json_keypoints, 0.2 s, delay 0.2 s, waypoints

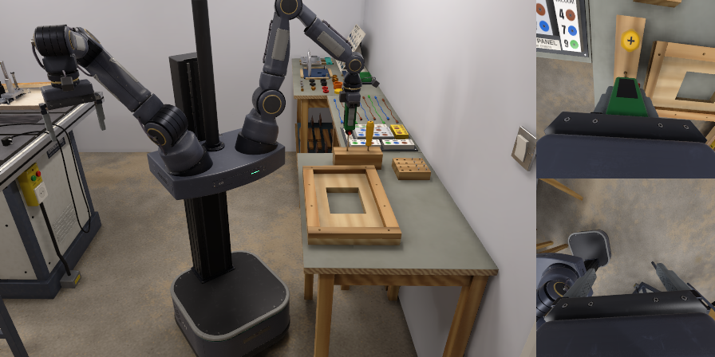R 205 -483 402, 0 0 -100, 0 -100 0, 110. L 209 482 203, 0 0 -100, 82 -57 0, 42. Base. Camera 1305 -619 810, -73 47 -49, 56 83 -2
{"right": {"points": [205.3, -483.2, 521.5, 205.2, -418.3, 401.5, 205.1, -548.3, 401.6]}, "left": {"points": [208.9, 482.1, 323.4, 234.0, 464.4, 203.3, 183.1, 499.5, 203.4]}, "base": [0.0, 0.0, 0.000]}

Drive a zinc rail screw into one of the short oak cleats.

{"right": {"points": [205.2, -483.4, 521.4, 205.2, -418.5, 401.4, 205.1, -548.5, 401.4]}, "left": {"points": [220.0, 481.6, 357.5, 240.7, 467.1, 237.4, 198.1, 496.6, 237.7]}, "base": [0.4, -0.3, 0.000]}
